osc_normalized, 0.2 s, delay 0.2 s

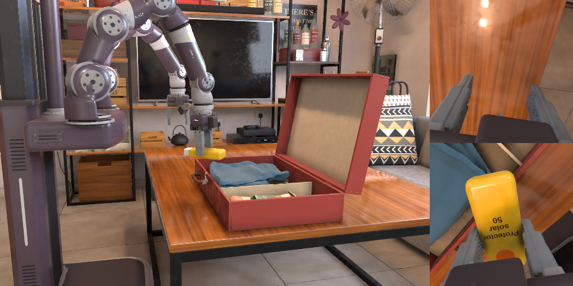R 404 -74 180, 4 2 -100, -62 -78 -4, 49. L 376 399 216, 0 -1 -100, -100 2 0, 70. Base. Camera 177 -1238 423, 22 96 -18, 98 -22 0

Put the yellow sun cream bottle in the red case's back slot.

[0.159, -0.116, 0.034, 0.008, -0.023, -0.183, 0.15, 0.000, 0.000, 0.000, 0.000, 0.000, 0.000, -0.48, 0.000, 0.000, 0.000]
